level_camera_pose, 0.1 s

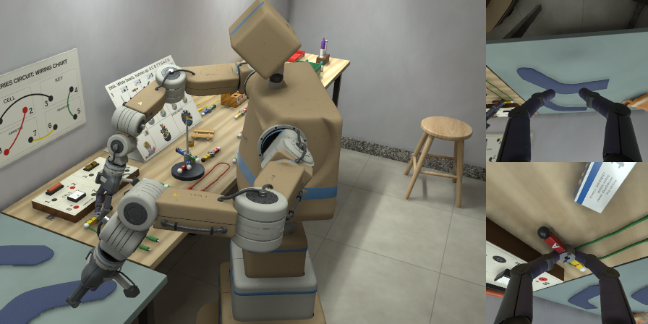R -401 890 1254, -34 93 -16, 42 0 -91, 18, tips 0 -17 145, 0 17 146. L -299 758 785, -46 86 23, -46 0 -89, 38, tips 0 27 145, 0 -27 146. Base. Camera 910, 2 49 87, 100 -3 0
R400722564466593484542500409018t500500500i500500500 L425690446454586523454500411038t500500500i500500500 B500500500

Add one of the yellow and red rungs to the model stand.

R400722564466593484542500409003t500522490i500468484 Lt500501500i500499500
